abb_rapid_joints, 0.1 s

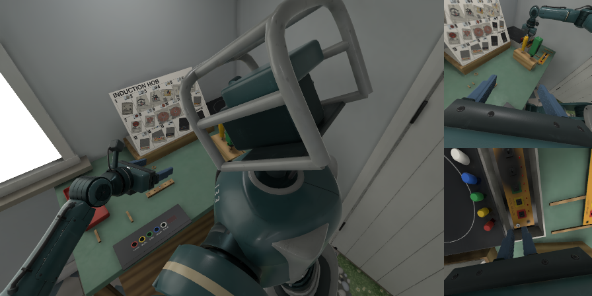R joints 99 86 -109 83 92 -80 108, 386 -576 829, 1 0 -100, -93 37 -1, 17. L joints 84 49 -74 125 106 -43 -14, 376 -7 1025, 8 -86 -50, -100 -9 0, 86. Torso joints 312. Base. Camera -21 281 1488, 37 -65 -67, -88 -48 -3
T_ROB_R: MoveAbsJ [99.3,86.4,-109.0,82.9,92.0,-79.8,108.1], vmax, fine, tool0;
T_ROB_R: g_MoveTo 16.8;
T_ROB_L: MoveAbsJ [83.6,49.3,-74.1,124.7,105.7,-42.6,-14.3], vmax, fine, tool0;
T_ROB_L: g_MoveTo 86.4;
Set_torso [311.5];
Set_base [0.0,0.0,0.0];

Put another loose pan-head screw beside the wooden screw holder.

T_ROB_R: MoveAbsJ [98.3,86.2,-109.4,82.5,92.2,-78.3,107.9], vmax, fine, tool0;
Set_base [-0.1,-0.1,0.0];
